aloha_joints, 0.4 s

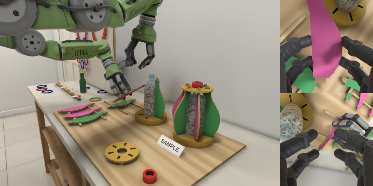R joints -5 8 74 32 136 148 21, 565 -89 987, -2 26 -96, -34 90 25, 24, tips 18 -20 147, 18 20 147, -18 20 147, -18 -20 147. L joints -5 8 50 34 70 -105 70, 578 5 836, 3 -60 -80, -85 -44 30, 38, tips 19 27 146, 18 -27 146, -18 -27 146, -18 27 146. Torso joints 706. Base. Camera 35 -583 1066, 71 65 -27, 67 -74 1
[-0.087, 0.139, 0.869, 0.592, 1.213, -1.832, 1.220, 0.30, 0.019, 0.027, 0.146, 0.018, -0.027, 0.146, -0.018, -0.027, 0.146, -0.018, 0.027, 0.146, -0.088, 0.140, 1.298, 0.555, 2.378, 2.588, 0.367, 0.19, 0.018, -0.020, 0.147, 0.018, 0.020, 0.147, -0.018, 0.020, 0.147, -0.018, -0.020, 0.147, 0.706, 0.000, 0.000, 0.000]

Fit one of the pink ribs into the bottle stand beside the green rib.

[0.074, 0.113, 0.808, 0.653, 1.605, -1.954, 0.727, 0.19, 0.018, 0.003, 0.137, 0.018, 0.008, 0.131, -0.018, 0.009, 0.131, -0.018, -0.008, 0.131, -0.084, 0.149, 1.084, 0.757, 2.754, 2.448, 0.863, 0.19, 0.018, -0.020, 0.147, 0.018, 0.020, 0.147, -0.018, 0.020, 0.147, -0.018, -0.021, 0.147, 0.704, 0.000, 0.000, 0.000]
